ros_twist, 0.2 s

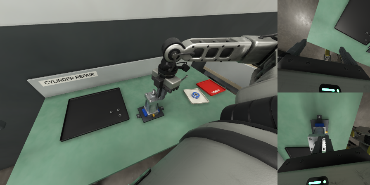R 303 -295 157, 0 1 -100, -100 0 0, 12. L 395 257 253, 0 0 -100, 0 -100 0, 110. Base. Head -33 45. Camera 108 -44 477, 59 -39 -71, -54 -84 0

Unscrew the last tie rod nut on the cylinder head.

right_twist: {linear: {x: -0.002, y: 0.002, z: 0.000}, angular: {x: 0.01, y: 0.00, z: -0.46}}
right_gripper: {position: 0.027}
left_twist: {linear: {x: 0.000, y: 0.000, z: 0.000}, angular: {x: 0.00, y: 0.00, z: 0.00}}
left_gripper: {position: 0.110}
cmd_vel: {linear: {x: 0.000, y: 0.000}, angular: {z: 0.00}}
head: {pan: 0.00, tilt: 0.00}
